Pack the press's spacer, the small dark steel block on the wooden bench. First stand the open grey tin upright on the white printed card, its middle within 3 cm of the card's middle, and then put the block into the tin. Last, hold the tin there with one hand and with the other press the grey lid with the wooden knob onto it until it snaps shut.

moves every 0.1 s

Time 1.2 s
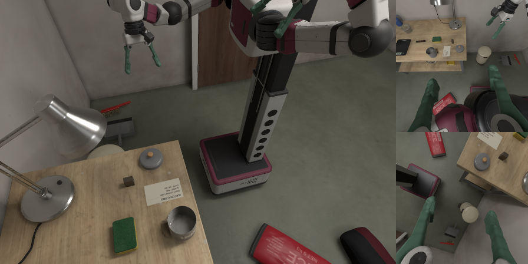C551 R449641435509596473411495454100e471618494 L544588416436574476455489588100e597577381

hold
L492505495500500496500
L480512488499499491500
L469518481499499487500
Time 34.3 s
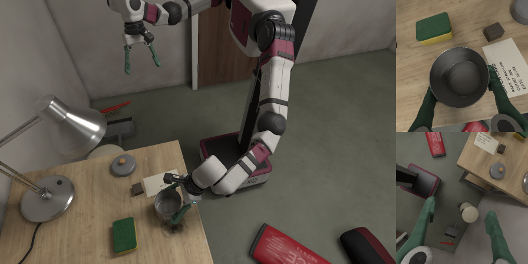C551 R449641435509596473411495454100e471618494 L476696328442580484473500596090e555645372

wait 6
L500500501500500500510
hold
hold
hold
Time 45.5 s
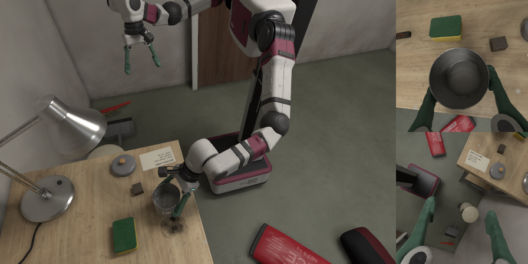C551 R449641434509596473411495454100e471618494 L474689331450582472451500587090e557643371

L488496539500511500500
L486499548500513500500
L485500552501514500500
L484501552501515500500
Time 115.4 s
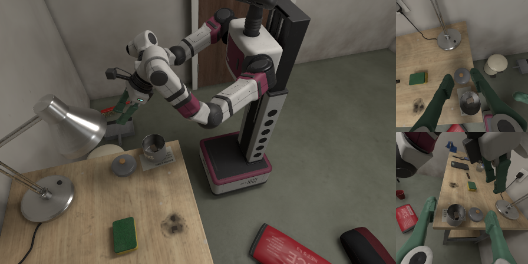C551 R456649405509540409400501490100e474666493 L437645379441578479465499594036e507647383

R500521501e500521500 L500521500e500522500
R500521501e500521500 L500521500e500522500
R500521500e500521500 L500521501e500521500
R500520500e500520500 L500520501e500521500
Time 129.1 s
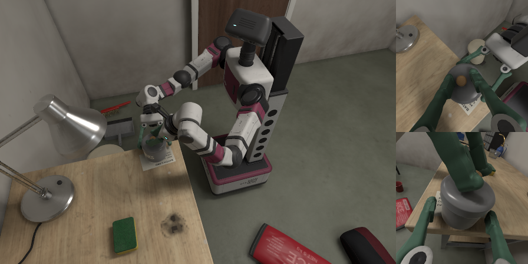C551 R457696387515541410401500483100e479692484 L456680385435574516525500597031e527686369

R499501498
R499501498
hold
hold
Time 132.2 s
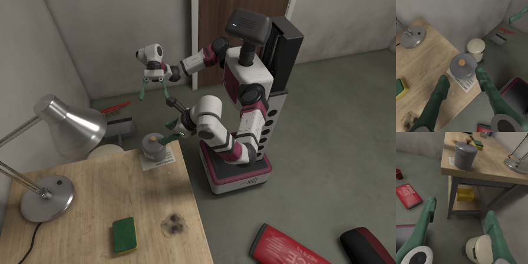C551 R450691447503553415400500497100e466713521 L470667380435574517525500597055e538677365

R500485501e500486500 L500486501e500485500
R501482501e500483500 L501482501e500482500
R501479500e500480500 L501478500e498479501
R500476500e498477499 L500475500e496477501
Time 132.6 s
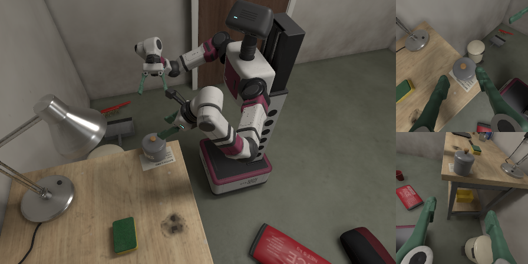C551 R451682447502553415400500497100e466705521 L470658381435574517525500597055e537669366

R500477500e499477500 L500477500e497478501
R500480500e500480500 L500481500e500480500
R500481500e501482500 L500482500e501481500
R500481500e500481500 L500481500e500480500
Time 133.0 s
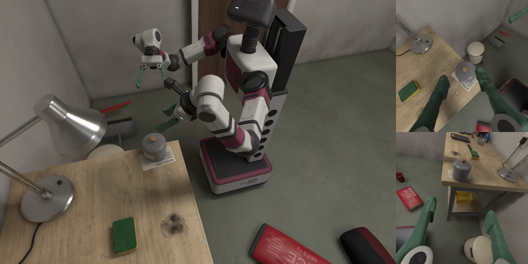C551 R451673447502553415400500497100e465695521 L470649381435574517525500597055e537660366

R500481500e500481500 L500479500e499480500
R500481500e500481500 L500480500e500480500
R500480500e500480500 L500481500e500480500
R500481500e500481500 L500481500e500480500
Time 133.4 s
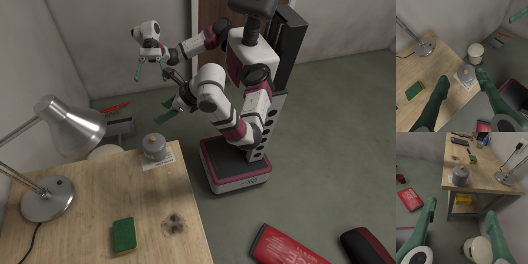C551 R450664447503553415400500497100e465686520 L470640381435574517525500597055e537651366

R500482501e500482501 L500481500e500481500
R500482501e500482501 L500481501e500481500
R500479500e500480500 L500480501e500480500
R500479500e500480500 L500480500e500480500
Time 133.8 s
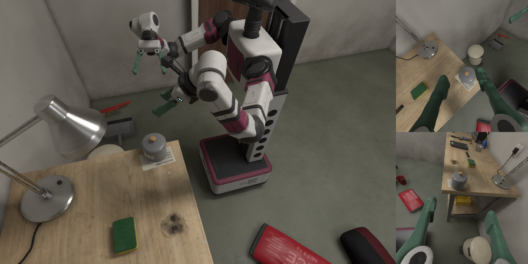C551 R450655447502553415400500497100e465678521 L470631381435574517525500597055e537642366

R501481500e500481500 L501481500e500481500
R500482500e500482500 L501482500e500482500
R500482500e500482500 L500482500e500481500
R500482500e501482500 L500482500e500481500
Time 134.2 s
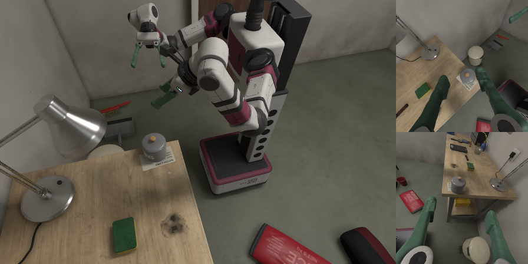C551 R450647447503553415400500497100e465669521 L470623381435574517525500597055e537634366

R500482500e501482500 L500482500e500481500
R500481500e500481500 L500481500e500481500
R500480500e500480500 L500480500e499480500
R500480501e500481500 L500480500e499480500
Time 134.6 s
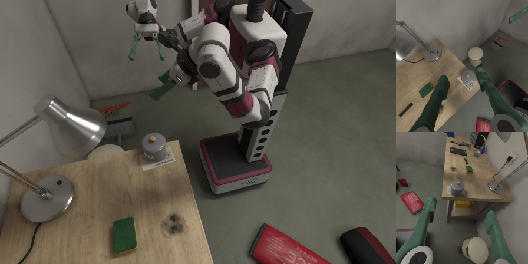C551 R450638447503553415400500497100e465661521 L470615380435574517525500597055e537626366

R500481501e500481500 L500481501e500480500
R501481500e500481500 L500480501e500480500
R501480500e500481500 L500480500e500480500
R500481500e500481500 L501481500e501481500
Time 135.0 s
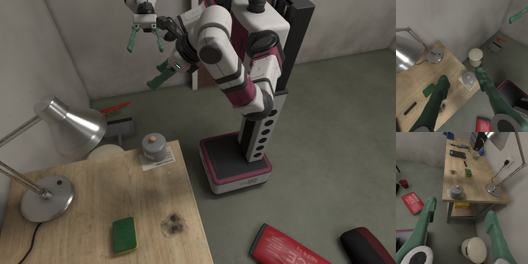C551 R451629447503553415400500497100e465652521 L470606381435574517525500597055e537617366

R500482500e500482500 L501482500e501481500
R500482500e500482500 L500482500e500481500
R500482500e501482500 L500483500e500482500
R500485500e502485501 L500485500e502484499
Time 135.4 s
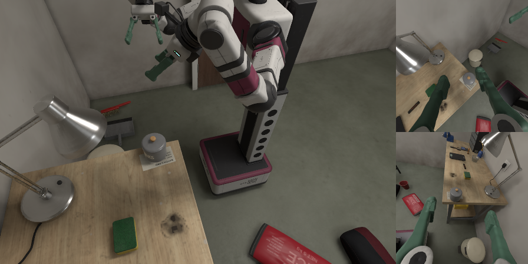C551 R450622447503553415400500497100e465644521 L470598381435574517525500597055e537609366

R500490500e502489501 L500489500e503487499
R500494500e502494501 L500494500e502492499
hold
hold
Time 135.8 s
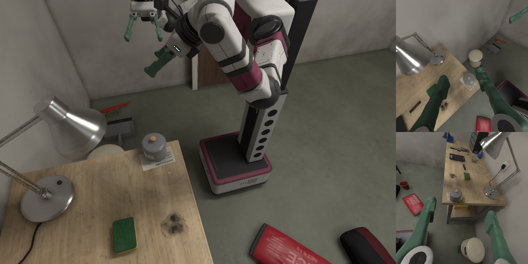C551 R450620447502553415400500497100e466641521 L470596380435574517525500597055e538605365

L487502504501502504540
L473505508502505508540
L463508510503506511540
L457509511504506513540
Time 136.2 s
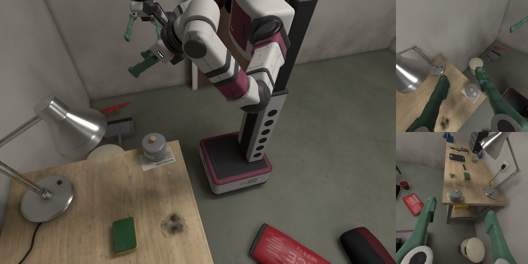C551 R451619447502553415400500497100e466641521 L458599384427564524532500595057e533610367

L455510512505506514540
L454511512505505516540
L455513512504503517500
L456515512504502517500
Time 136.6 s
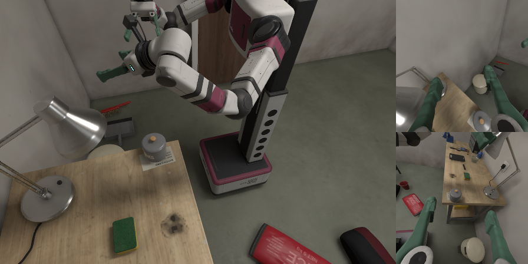C551 R450619447502553415400500497100e466641521 L437604389417544534538502592089e525622371

L457517511504500517500
L458519510504498517500
L460523510503495516500
L463526510503493516500
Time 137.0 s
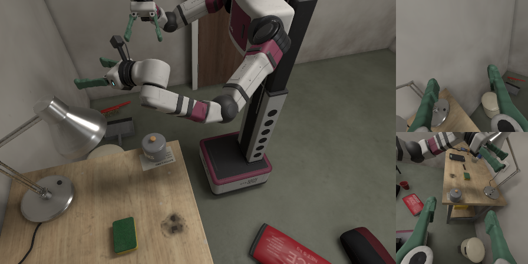C551 R450620447502553415400500497100e466641521 L418614394408521532534506594100e518636380

L466529509502491515500
L469533508501489513500
L474536509501488512500
L480537509500487510500
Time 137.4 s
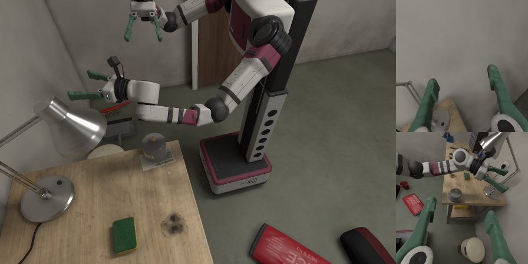C551 R450619447502553415400500497100e466641521 L406629398401502517517509598100e514650393

L486534508500487507500
L491528507500489505500
L496516504499493503500
hold
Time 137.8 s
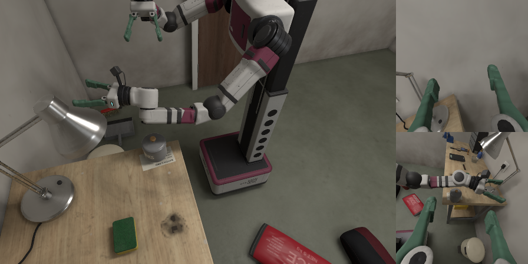C551 R450619448502553415400500497100e466641521 L402639400400496503503511599100e514659404

R501500500
L500500499
hold
hold
hold
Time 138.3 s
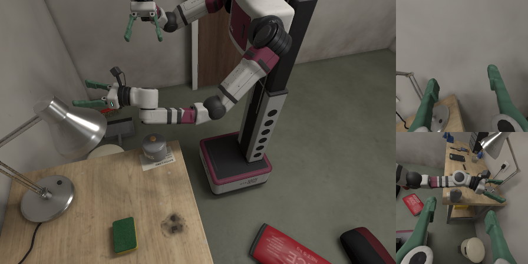C551 R450620448503553415400500497100e466641521 L402639400400496503503511599100e513659404

hold
L500499500501500500500
L499496499502499501500
L498491496505497504500
L496487493509494507500
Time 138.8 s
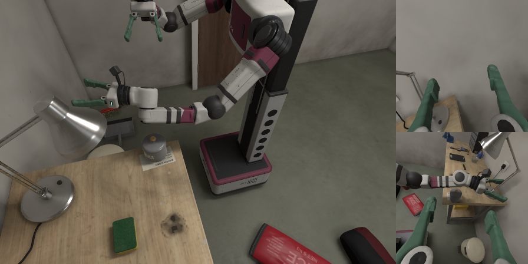C551 R451620447502553415400500497100e466641521 L402637399400493501501507600100e513659405

L494484490512491508500
L494482485515489509500
L495483480518486510500
L497491476521483509500
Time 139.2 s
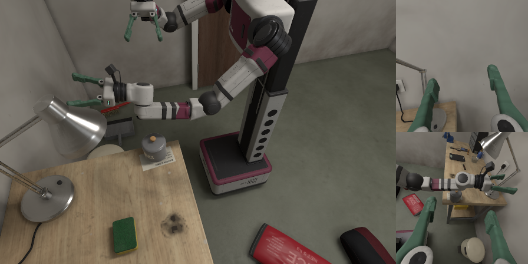C551 R450620448502553415400500497100e466641521 L399629392403481482485483597100e509657409

L499500473524480507500
L501512472526477503500
L505525475527475500500
L510539481528475495500
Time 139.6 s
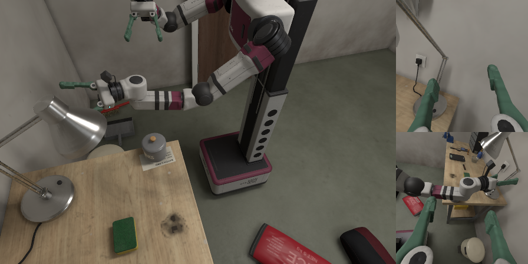C551 R450620448502553415400500497100e466641521 L400634380417490446458448574100e503654418

L515549490528475490500
L519557501527476486500
L524560512526478482500
L529559522524480479500
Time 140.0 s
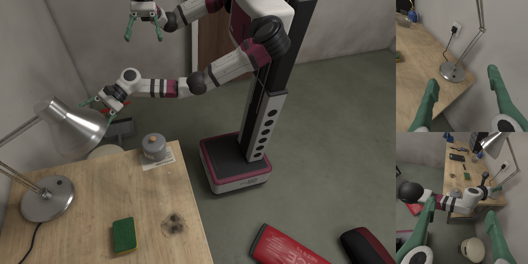C551 R450620447502553415400500497100e466641521 L408658380442531424428437529100e498650429

L533555531522483477500
L535547535519486476500
L535538536516488477500
L533529534513491479500
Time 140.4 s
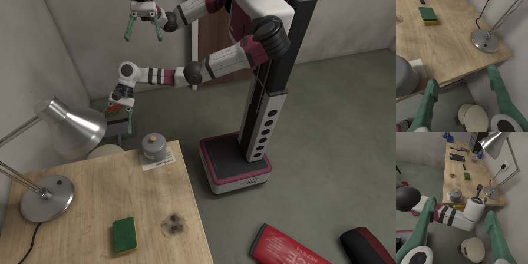C551 R450620448502553415400500497100e466641521 L422679394476566429408462496100e495646438

L528521529511493482500
L523515522508495486500
L515508515505497491500
L508504508503498495500
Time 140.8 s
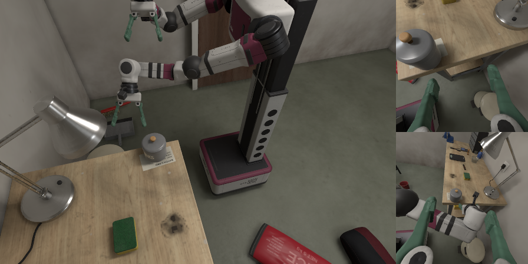C551 R450620448503553415400500497100e466641521 L432686405496577437403482485100e494644442

hold
hold
hold
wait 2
L500500499
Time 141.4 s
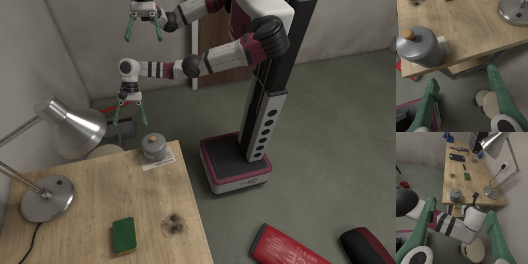C551 R450620448503553415400500497100e466641521 L433686405498578437402484484100e494643442

hold
hold
hold
L515500495498497496500
L530501490495493492500
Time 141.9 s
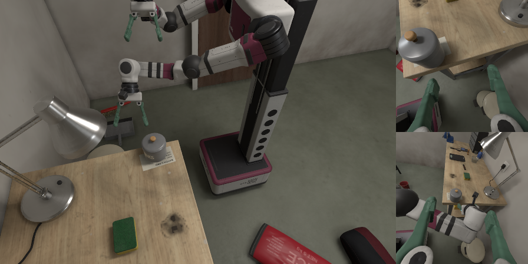C551 R450620448503553415400500497100e466641521 L435686404501577436402487483100e495644442

L536502486495491491500
L537502484495491490500
L532502483495492491500
L524502485496493494500
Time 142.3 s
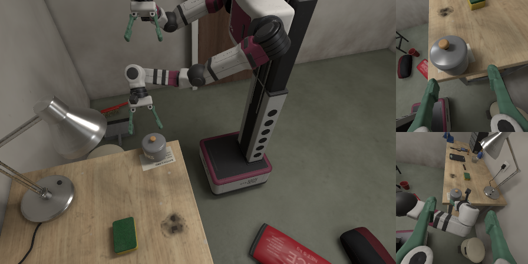C551 R451619447503553415400500497100e466641521 L450687398518571432404498471100e499652440

L513501491
hold
L501499501500499499500
hold
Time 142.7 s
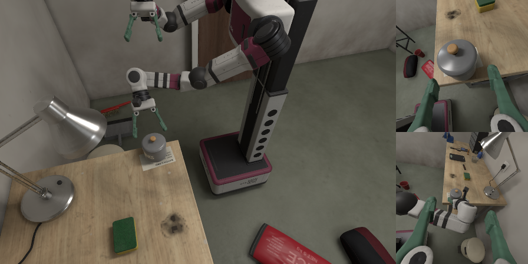C551 R450620447503553415400500497100e466641521 L453687396523570432405500468100e500653439

L500500500
L501502498500500500493
L504511490
L507520482
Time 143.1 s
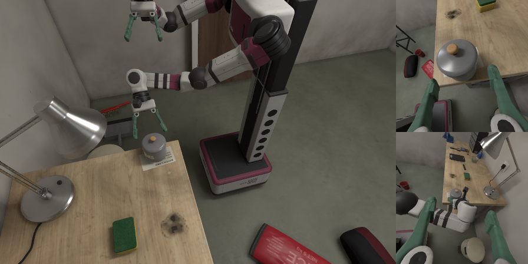C551 R450619448502553415400500497100e466641521 L454689394523569432405500468100e501654438

L508523479
L508522480
L506517484
L504511489
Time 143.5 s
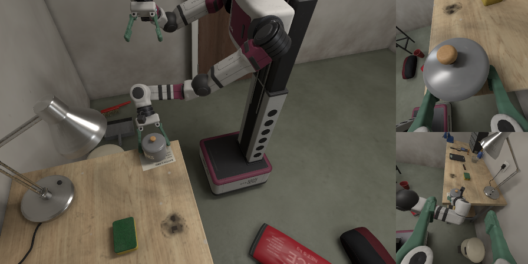C551 R450620447503553415400500497100e466641521 L458699385524569432405500467093e503658433

L502508495
L501507498
L501504499
hold
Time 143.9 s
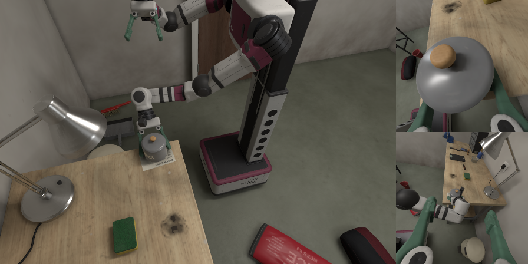C551 R451619448502553415400500497100e466641521 L458700384523569432405500468093e504658432

hold
L500504499500500500496
hold
hold
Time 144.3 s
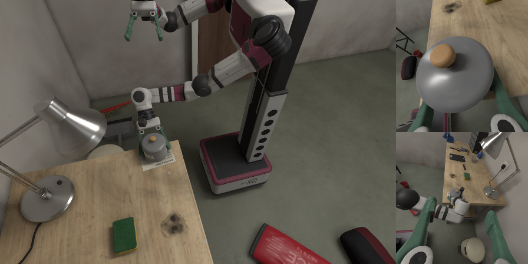C551 R451619448502553415400500497100e466641521 L458700384524569431405500467092e503658432

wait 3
L500504499
hold
hold
L502504493
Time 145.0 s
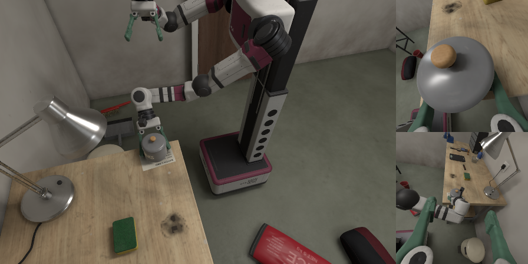C551 R451619448502553415400500497100e466641521 L458700384523569432405500468089e503658432

L503504488
L505504481
L506504477
L506504477
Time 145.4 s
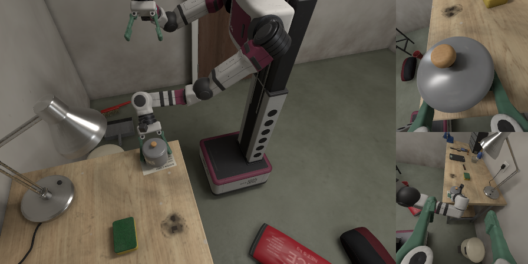C551 R451619448502553415400500497100e466641521 L460700377524569432405500467089e505659429

L505504480
L505504482
L504504485
hold
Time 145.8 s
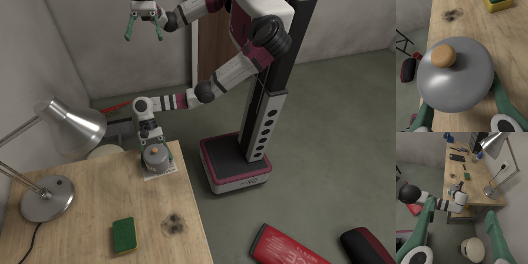C551 R451619448503553415400500497100e466641521 L461700371524569432405500467089e506659425

hold
hold
hold
L502504491
L504504485
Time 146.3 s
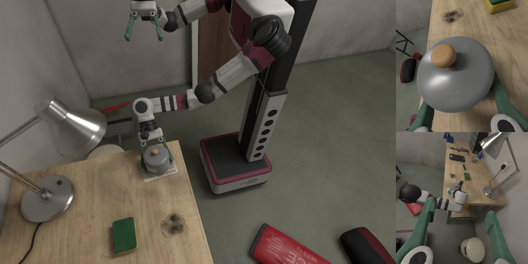C551 R451619448502553415400500497100e466641521 L462700369524569432405500467089e506660424

L506504478
L507504473
L508504471
L508504471
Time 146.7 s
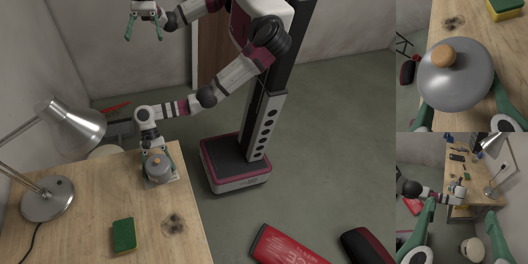C551 R451619448502553415400500497100e466641521 L465700359524569432405500467090e507660418

L508504471
L507504471
L506503473
L506504477
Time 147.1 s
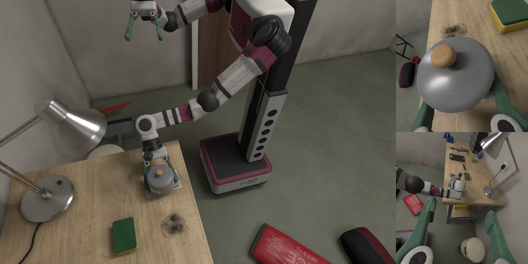C551 R451619448502553415400500497100e466641521 L468700348524569432405500467089e508658412

L505504481
L504503485
L503504490
hold
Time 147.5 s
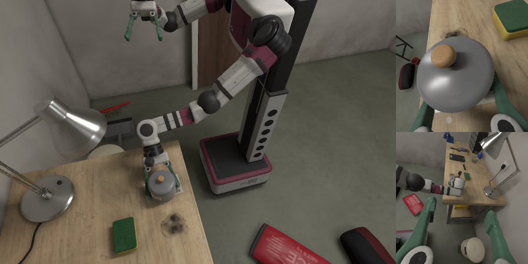C551 R451619448502553415400500497100e466641521 L469700344524569432405500467089e509657409

hold
L500502499500500500511
L500501499
hold
hold
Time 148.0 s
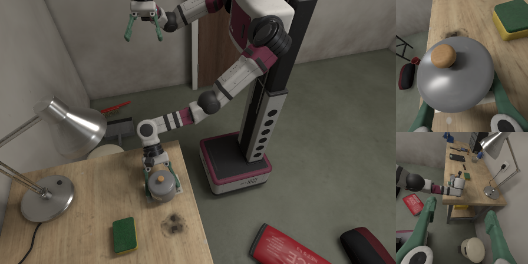C551 R451619448503553415400500497100e466641521 L469700344524569432405500467089e509657409

hold
hold
hold
hold
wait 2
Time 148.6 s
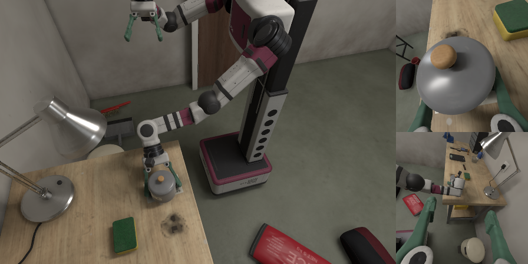C551 R451619447503553415400500497100e466641521 L469701343524569432405500467100e509657409

L497492508
L494483516
L493477521
L492473523
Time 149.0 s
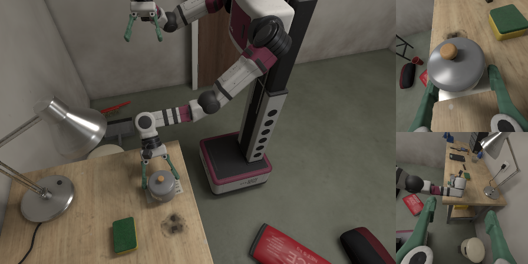C551 R450620447503553415400500497100e466641521 L467694349523569432405500468100e509658411

L492472523501499500500
L493473520
L494478516
L496483512
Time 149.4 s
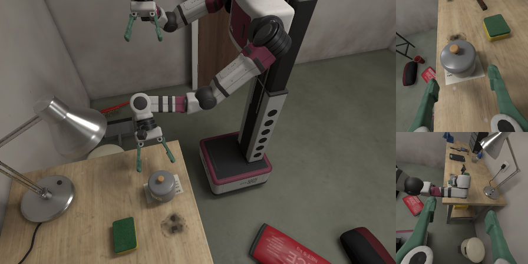C551 R450619448503553415400500497100e466641521 L463683358523570432405500467100e506657415

L498490506500500500500
hold
hold
hold
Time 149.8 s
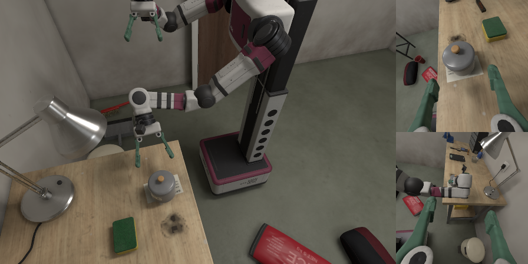C551 R450619448503553415400500497100e466641521 L463680360523570432405500467100e505656416

L500500500
L499495505
L497486512
L495480516
